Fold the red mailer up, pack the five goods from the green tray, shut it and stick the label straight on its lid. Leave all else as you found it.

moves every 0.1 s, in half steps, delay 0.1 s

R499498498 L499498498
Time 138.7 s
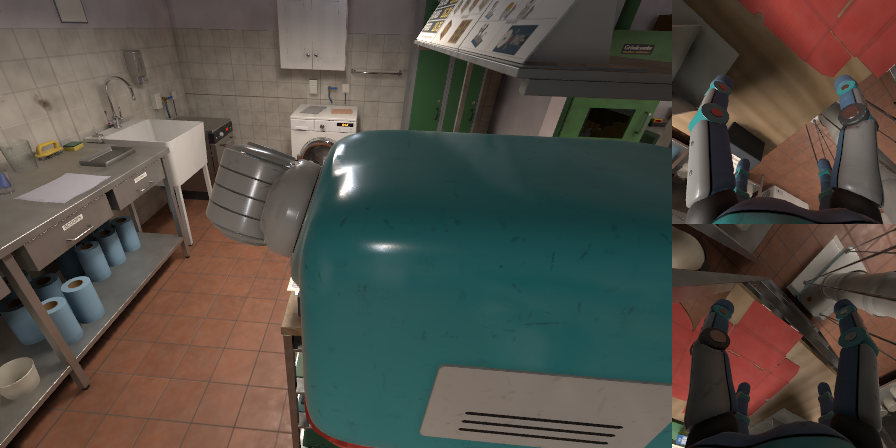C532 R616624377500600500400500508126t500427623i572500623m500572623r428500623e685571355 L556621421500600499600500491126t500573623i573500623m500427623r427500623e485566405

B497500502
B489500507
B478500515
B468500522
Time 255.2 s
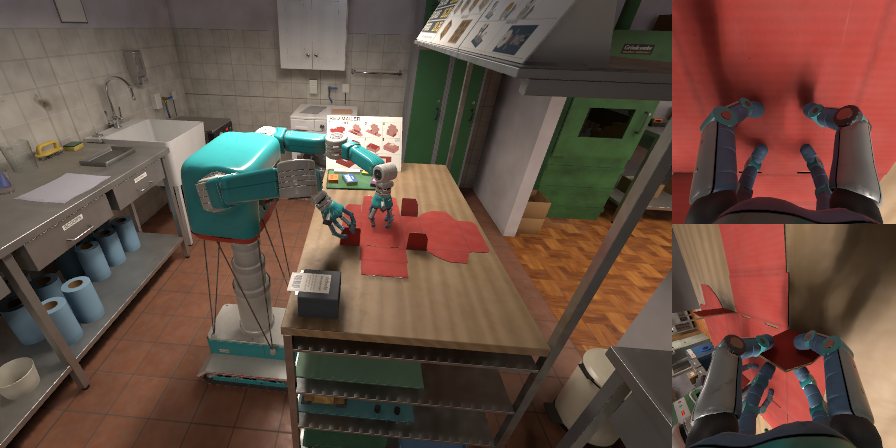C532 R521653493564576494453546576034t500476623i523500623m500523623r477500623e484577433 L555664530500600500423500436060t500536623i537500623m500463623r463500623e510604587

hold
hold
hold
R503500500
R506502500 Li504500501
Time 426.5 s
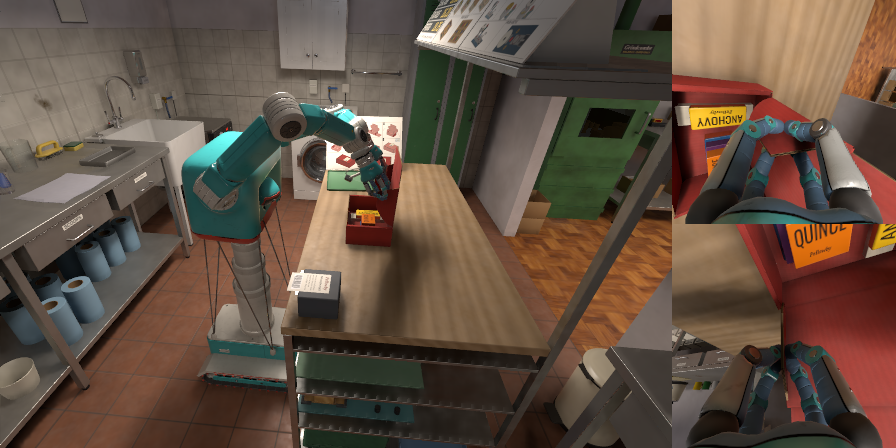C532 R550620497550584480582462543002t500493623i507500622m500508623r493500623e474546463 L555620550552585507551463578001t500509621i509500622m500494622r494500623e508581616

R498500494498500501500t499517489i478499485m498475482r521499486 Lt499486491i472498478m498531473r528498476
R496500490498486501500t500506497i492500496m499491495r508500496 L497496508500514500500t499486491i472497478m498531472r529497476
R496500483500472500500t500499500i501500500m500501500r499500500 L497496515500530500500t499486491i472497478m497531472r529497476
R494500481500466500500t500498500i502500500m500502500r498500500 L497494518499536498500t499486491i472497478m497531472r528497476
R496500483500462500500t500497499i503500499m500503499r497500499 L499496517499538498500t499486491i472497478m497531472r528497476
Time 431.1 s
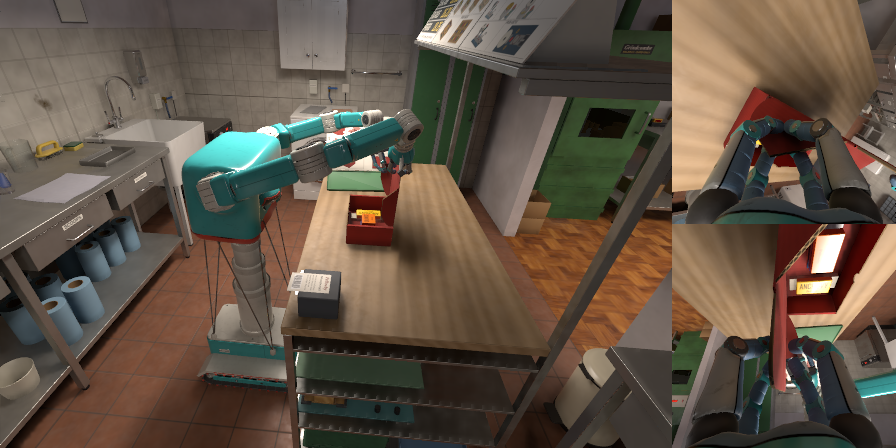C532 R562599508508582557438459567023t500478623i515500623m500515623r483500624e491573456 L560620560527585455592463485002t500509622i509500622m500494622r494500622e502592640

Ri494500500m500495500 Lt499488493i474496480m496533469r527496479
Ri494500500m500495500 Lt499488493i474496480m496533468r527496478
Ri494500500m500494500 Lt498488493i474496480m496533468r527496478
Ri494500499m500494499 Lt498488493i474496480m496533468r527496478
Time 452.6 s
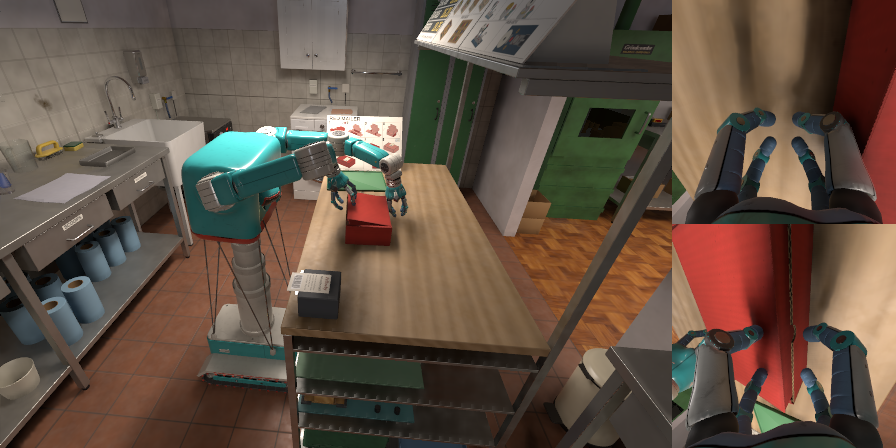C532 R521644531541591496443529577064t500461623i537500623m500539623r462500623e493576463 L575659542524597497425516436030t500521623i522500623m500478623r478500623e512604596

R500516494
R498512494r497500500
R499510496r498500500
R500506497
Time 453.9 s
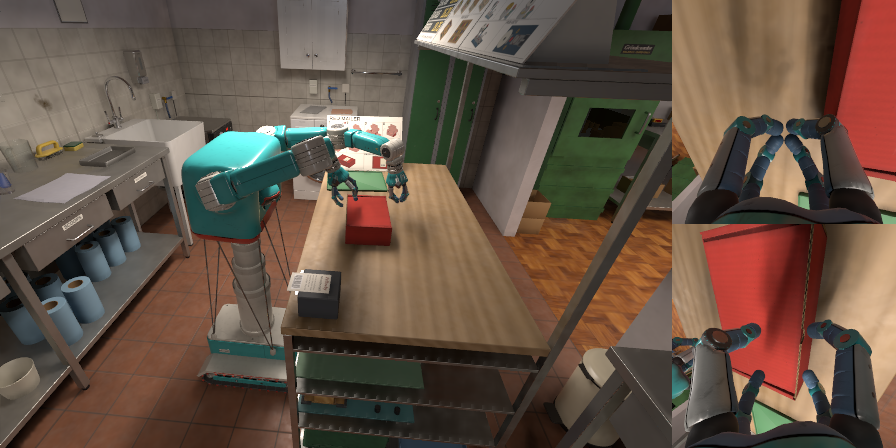C532 R522635527546588492440538571069t500459623i541500623m500541623r458500623e490570461 L574642542523597497426515434003t500509618i507500616m500493617r493500616e511595596

R536446437487490482500 L481434514491476511500t500509505i511500506m500491505r489500506
R534446436487490482500e472470450 L487464509495486507500t500499500i499500500m500502500r501500500
R528456444488492486500 Lt500504503i507500504m500493504r493500504
R514476470 L499498498m500495503
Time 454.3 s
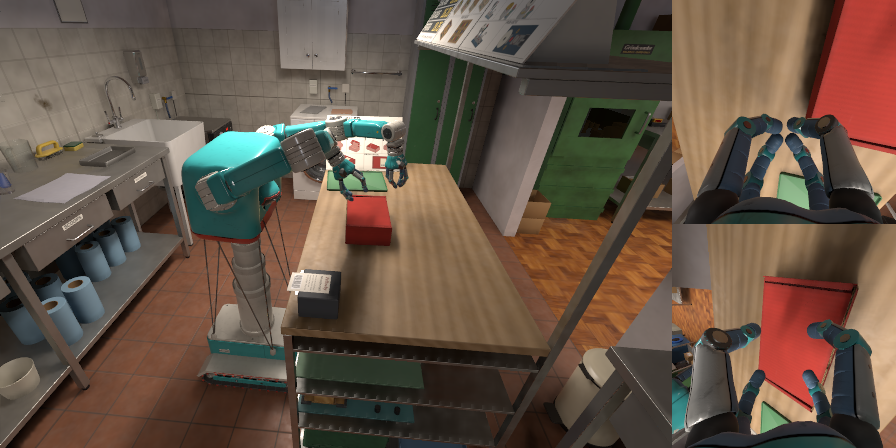C532 R531622512559580487441553561069t500459623i541500623m500541623r459500623e484562449 L570629545516598494437506423012t500514621i512500620m500489620r488500620e510589598

R502492493
Lm500497501
hold
Rt500499500i502500500r498500500
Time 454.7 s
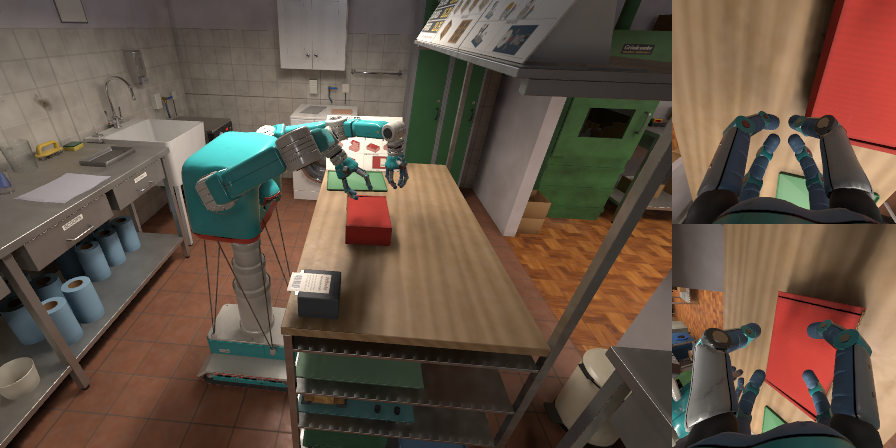C532 R532620510560579487441555559069t500459623i541500623m500541623r459500623e483562448 L570629545516598494437506423019t500516623i516500623m500484623r484500623e510589597

Rt500493502i512500501m500507502r488500501
Rt500483503i529500500m500518503r471500500
Rt500475501i543500492m500527501r457500492
Rt500477498i542500485m500524498r458500485
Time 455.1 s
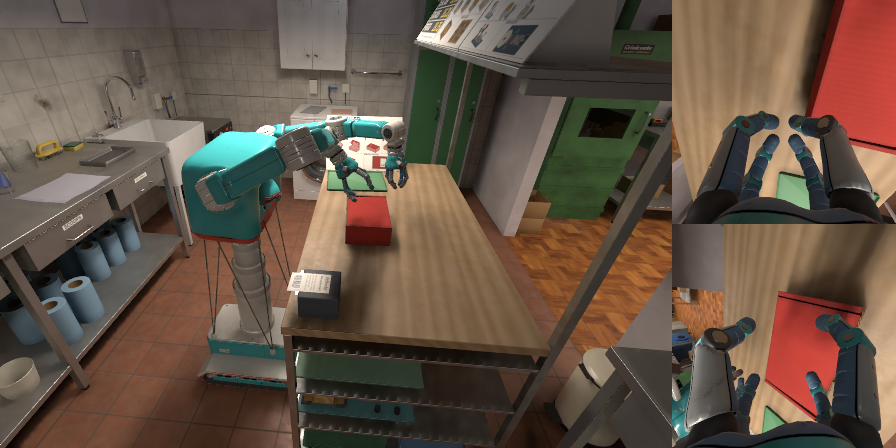C532 R532620510560579487441555559091t500447626i559500625m500552626r441500625e483562448 L570629545516598494436506423020t500516623i516500623m500483623r484500623e510589597

Rt500486498i529500485m500516497r471500485
Rt500491498i514500491r486500491
Ri507500495r493500495
Rt500498499
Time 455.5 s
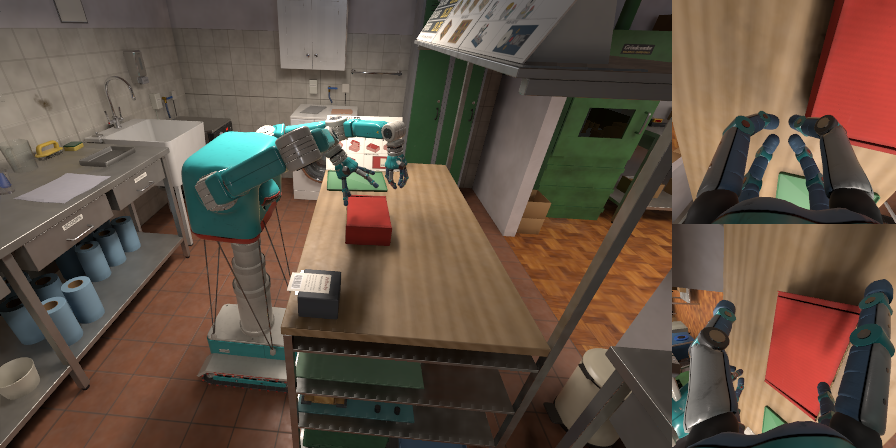C532 R532620510560579487441555559126t500428623i595500610m500572623r405500610e483562448 L570629545516598494436506423020t500516623i516500623m500483623r484500623e510589597

Rt500501500 B498500500
Rt500501500 B491500500
R497496500499498498500 B479500500
L493492501 B467500501
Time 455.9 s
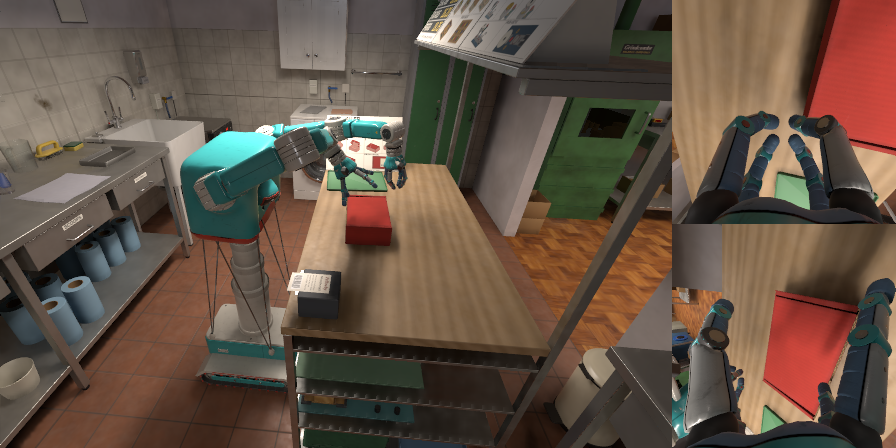C532 R530621510560579487441555559126t500427623i595500610m500573623r405500610e482562448 L568630545516599494436506423020t500516623i516500623m500483623r484500623e508589598

L493492501499500498500 B458500502
L496494501 B449500502
B442500502
B439500502
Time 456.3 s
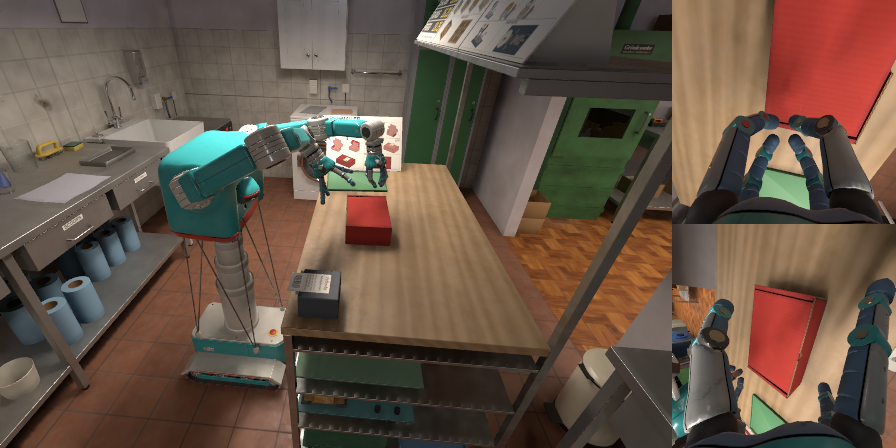C532 R509620512560579487441555558126t500427623i595500610m500573623r405500610e463562450 L548630547516598494436506423020t500516623i516500623m500483623r484500623e490589600

B438500502
B439499503
B443499503
B450500500
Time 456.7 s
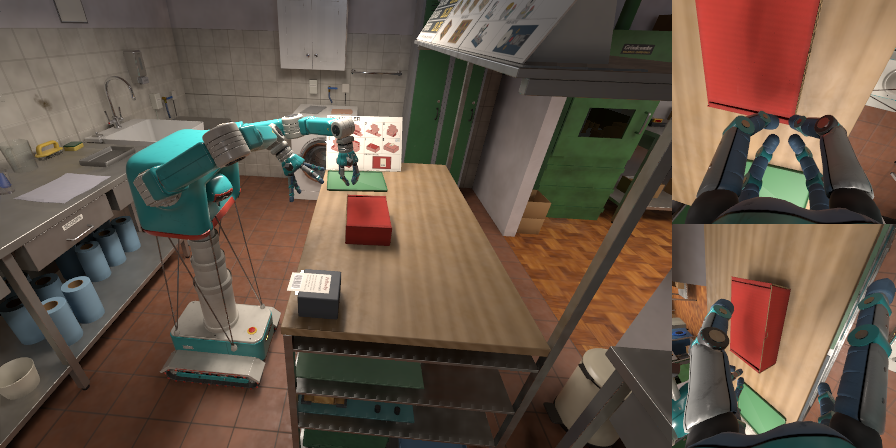C532 R479620516560579487440555558126t500427623i595500610m500573623r405500610e431562454 L517629551517598494437506423020t500516623i516500623m500483623r484500623e457589604

B460500499
B471500499
B482500499
hold
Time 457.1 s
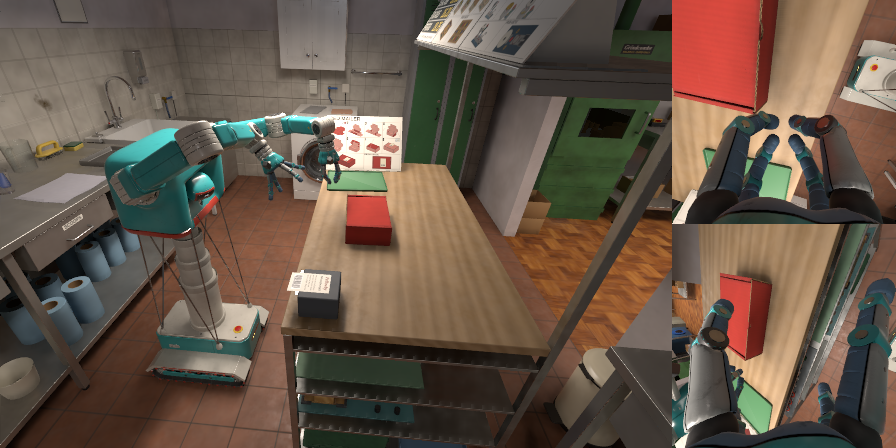C532 R466620517561579487440555558126t500427623i595500610m500573623r405500610e419562455 L505629552517598494437506423020t500516623i516500623m500483623r484500623e445589605

hold
hold
hold
hold
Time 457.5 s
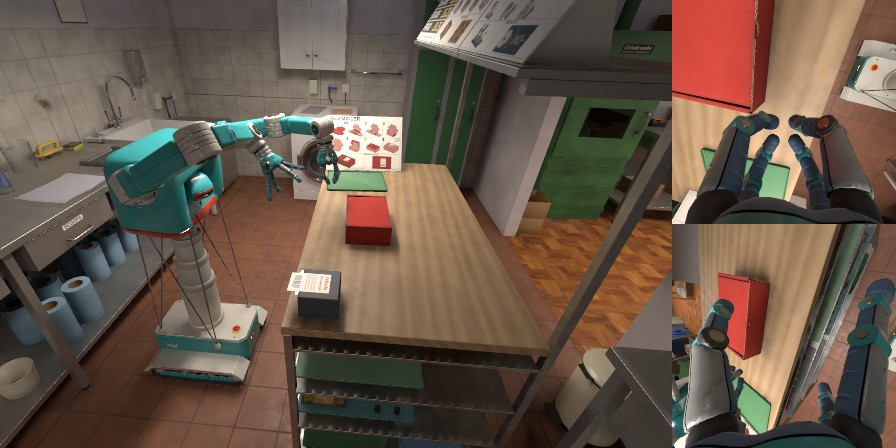C532 R466620517560579487440555558126t500427623i595500610m500573623r405500610e417562455 L504629552516598494437506423020t500516623i516500623m500483623r484500623e443589605

hold
hold
R506498458493496492500t500507500m500493500 L496496501495488507500 B500500500
R512498416488490486500t500512500m500488500 L493492501489474512500
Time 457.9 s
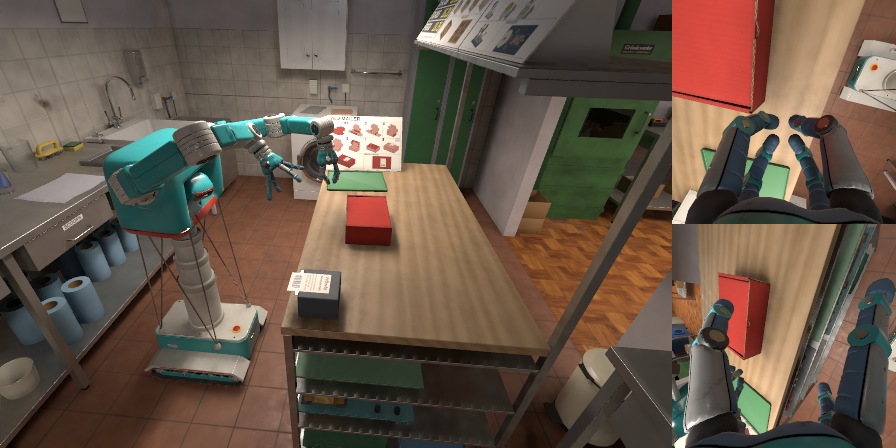C532 R466620516561578487440556557126t500428623i595500610m500572623r405500610e417562455 L504629552516599494438505422020t500516623i516500623m500483623r484500623e443589605

R513498399487488482500t500512500 L492492497488470513500
R514500400486490483500t500510499m500490499 L493494498489470515500
R514500403486490483500t500507500m500490500 L494494502487470516500
R512500400486490483500t500505500m500489500e452512423 L493492501486470515500
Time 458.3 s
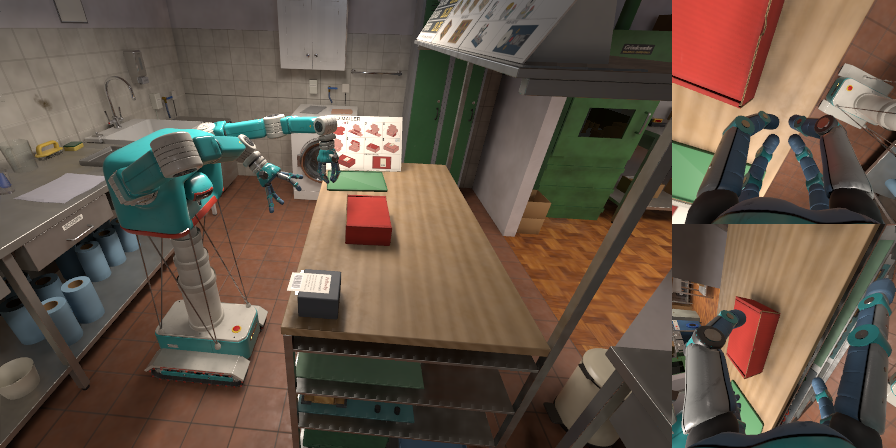C532 R470620494571568485444569546103t500442623i595500610m500558623r405500610e411564438 L503628552507599487457492410020t500516623i516500623m500483623r484500623e443589604

R509504400486490483500t500504500m500488500e446516425 L492494499488470513500
R509506403486490483500t500505500m500489500e444522429 L493494501488470513500
R506510403486490483500t500507500m500489500 L494494502487470516500
R502512401487490482500t500508500m500488500 L493492501487470516500
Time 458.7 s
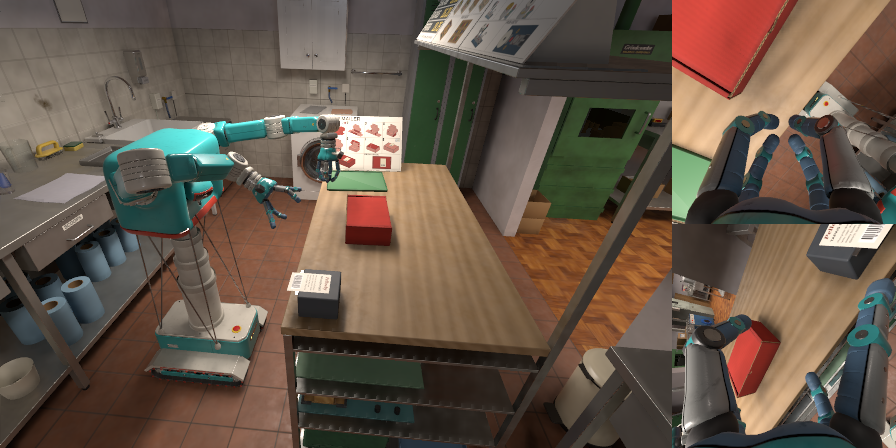C532 R472622472581557484450580533084t500448623i595500610m500546623r405500610e399568421 L501627552500598479481479404020t500516623i516500623m500483623r484500623e444590605

R499516401487490482500t500508500m500488500 L492494499488470513500
R497520402486490483500t500508500m500488500 L493492501488470513500
R496524403486490483500t500509500m500487500 L494494502488470513500
R493526403486490483500t500512500m500489500 L493494501486470515500
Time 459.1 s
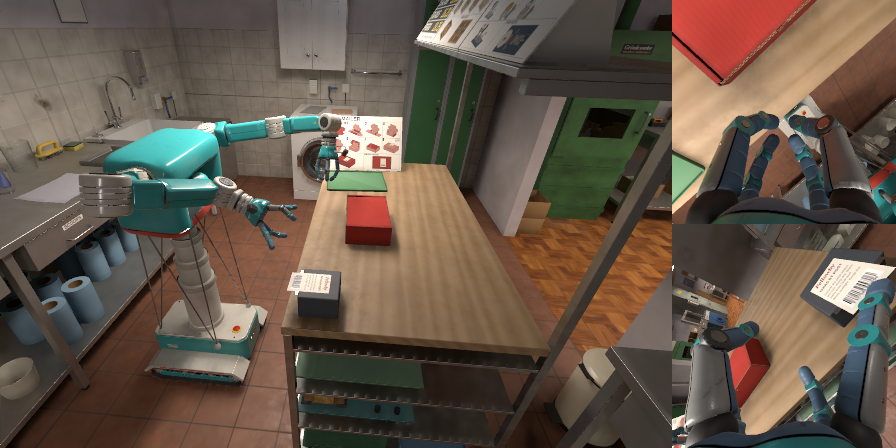C532 R472626450588545486458589521061t500458623i595500610m500532624r405500610e383576407 L500626552495595469507469405020t500516623i516500623m500483623r484500623e444591607

R490528406486490483500t500512500m500494500 L492494499487470516500
R488530407487490482500t500512500m500496500 L492494499489470515500
R487532405487490482500t500503500m500495499 L493494501488470513500
R486530414487490485500t500508497i499500500m500485494r501500500 L491494502486470515500
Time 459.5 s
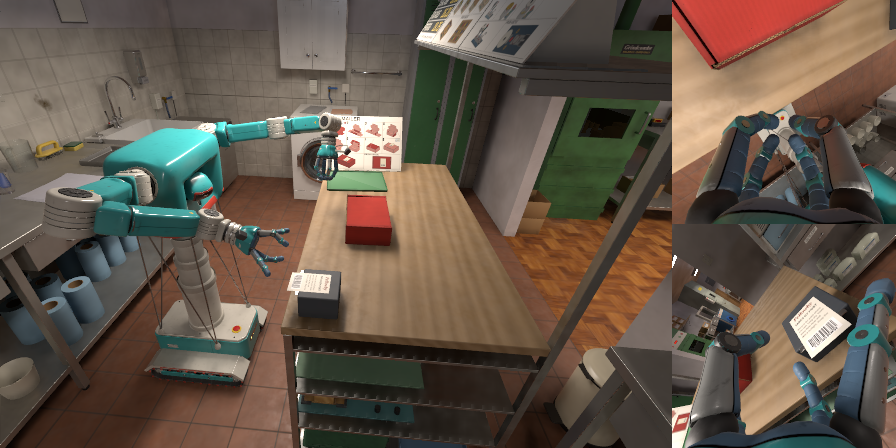C532 R470633429594532489469595508039t500472623i595500610m500524624r405500610e367583400 L498626551492591459532463413020t500516623i516500623m500483623r484500623e444593613

R490518448492494491500t500504499i501500499m500498499r499500499 L491494502486470515500
R497502484496498495500t500509497i500500499m500490496r500500499 L492494499488470513500
R500496500t500500502i503500497m500507503r497500497 L493496501489470515500
R498496501500500500500t500501500m500500501 L493494501489472515500
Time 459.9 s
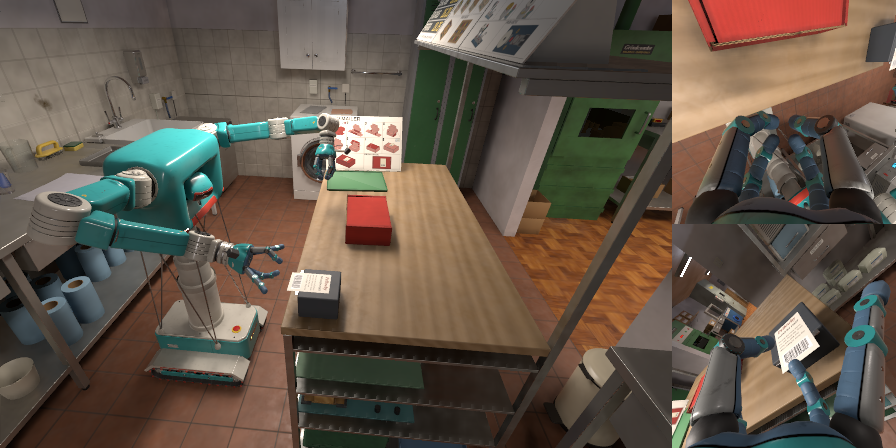C532 R469637420596526491474597502023t500479621i593500612m500515620r407500612e361586398 L497625551494586449555460427020t500516623i516500623m500483623r484500623e444596620

Rt500498502m500508503 L494494500492484509500
Rt500500501m500505501
L497498500499500498500
hold
